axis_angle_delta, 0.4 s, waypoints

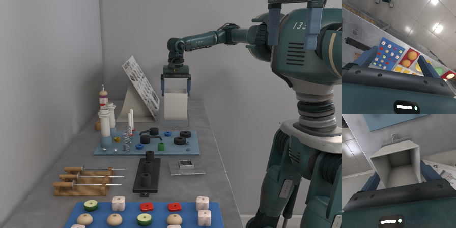R 341 -471 1019, 0 -4 -100, 96 -28 1, 100. L 351 347 1294, 0 0 -100, 0 100 0, 110. Base. Camera 763 942 1341, -26 -93 -27, -96 27 0

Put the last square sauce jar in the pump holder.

right position: 0.1 -0.1 -0.3; rotation: 1.00 -0.03 0.06 0.6; gripper: 9.4
left position: 0.0 0.0 0.0
base: 0.0 0.0 0.0
